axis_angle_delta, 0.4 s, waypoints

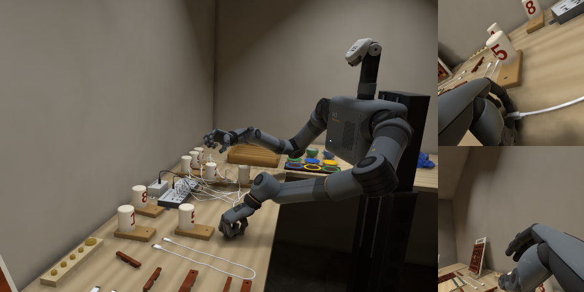R 610 -105 257, 33 87 -36, 82 -8 56, 34, tips 17 21 124, 26 72 125, 6 72 124, -13 40 67. L 590 158 4, 0 -1 -100, -100 -6 0, 0, tips 17 -37 106, 25 -54 108, 6 -44 64, -13 -42 58. Base. Camera 826 1158 607, -17 -95 -26, -99 17 3

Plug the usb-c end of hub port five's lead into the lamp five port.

right position: 0.0 0.1 0.0; gripper: 3.4; thumb: 0.0 0.0 0.0; index: 0.0 0.0 -0.1; middle: 0.0 0.0 0.0; ring: 0.0 0.0 -0.1
left position: 0.7 -1.5 7.1; rotation: -0.40 0.88 -0.27 4.6; gripper: 0.0; thumb: 0.2 -0.9 -0.3; index: -0.1 0.9 -0.5; middle: 0.0 -0.1 -0.1; ring: 0.0 -0.1 -0.1
base: 0.0 0.0 0.0
